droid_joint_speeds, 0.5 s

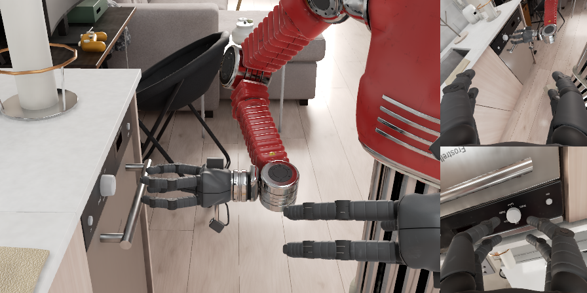R joints -13 51 -45 125 -69 -102 31, 335 -418 804, 71 -71 0, 68 68 27, 44, tips 18 -30 147, 18 30 146, -18 30 146, -18 -30 146. L joints 37 35 -27 128 -90 78 -147, 395 30 977, -1 -84 -53, -87 28 -41, 126, tips 18 74 147, 18 -74 147, -18 -74 147, -18 74 147. Torso joints 384. Camera 792 253 1329, -60 -64 -49, -72 69 -1

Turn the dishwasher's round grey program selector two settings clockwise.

[0.02, 0.06, 0.28, -0.15, 0.21, 0.27, 0.07, 0.72, 0.000, 0.011, 0.000, 0.000, -0.011, -0.001, 0.000, -0.011, -0.001, 0.000, 0.011, -0.001, 0.00, 0.00, 0.00, 0.00, 0.00, 0.00, 0.00, 0.00, 0.000, 0.000, 0.000, 0.000, 0.000, 0.000, 0.000, 0.000, 0.000, 0.000, 0.000, 0.000, 0.001]
